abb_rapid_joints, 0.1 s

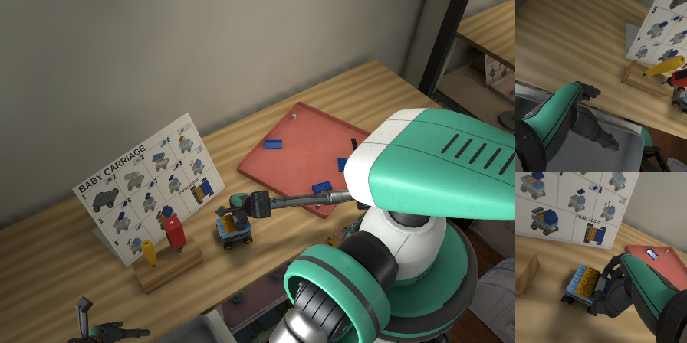R joints 34 6 -59 93 -4 -92 86, 467 50 79, 4 16 -99, 89 -45 -4, 16, tips 16 25 107, 18 67 108, 7 45 63, -10 43 56, -22 42 51. L joints 3 46 29 82 71 -97 23, 382 479 150, -20 -74 -64, -77 -29 57, 96, tips 15 12 123, 21 -106 124, 4 -106 125, -13 -107 122, -28 -104 102. Torso joints 321. Base. Camera -112 535 1225, 45 -45 -77, -71 -70 0
T_ROB_R: MoveAbsJ [34.3,6.0,-58.6,92.8,-4.4,-92.5,86.2], vmax, fine, tool0;
T_ROB_R: g_MoveTo 15.9;
T_ROB_R: Set_thumb [16.4,24.7,107.4];
T_ROB_R: Set_index [17.5,66.5,107.9];
T_ROB_R: Set_middle [6.6,44.6,62.7];
T_ROB_R: Set_ring [-10.3,42.7,55.6];
T_ROB_R: Set_little [-22.1,42.1,51.1];
T_ROB_L: MoveAbsJ [3.1,45.7,28.9,81.8,71.2,-97.5,23.1], vmax, fine, tool0;
T_ROB_L: g_MoveTo 96.0;
T_ROB_L: Set_thumb [15.1,12.0,123.1];
T_ROB_L: Set_index [21.1,-105.7,124.2];
T_ROB_L: Set_middle [4.0,-106.2,125.3];
T_ROB_L: Set_ring [-12.5,-106.9,121.5];
T_ROB_L: Set_little [-28.1,-104.4,102.2];
Set_torso [321.2];
Set_base [0.0,0.0,0.0];

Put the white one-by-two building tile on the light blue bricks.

T_ROB_R: MoveAbsJ [34.5,5.3,-58.1,91.7,-3.4,-92.8,85.5], vmax, fine, tool0;
T_ROB_R: g_MoveTo 0.6;
T_ROB_R: Set_thumb [16.2,32.6,103.5];
T_ROB_R: Set_index [19.4,57.1,104.1];
T_ROB_R: Set_middle [6.5,44.6,62.6];
T_ROB_R: Set_ring [-10.7,42.1,56.2];
T_ROB_R: Set_little [-21.7,42.1,51.2];
T_ROB_L: MoveAbsJ [3.1,45.7,28.9,81.9,71.2,-97.5,23.1], vmax, fine, tool0;
T_ROB_L: Set_thumb [15.0,12.0,123.1];
T_ROB_L: Set_index [21.1,-105.6,124.2];
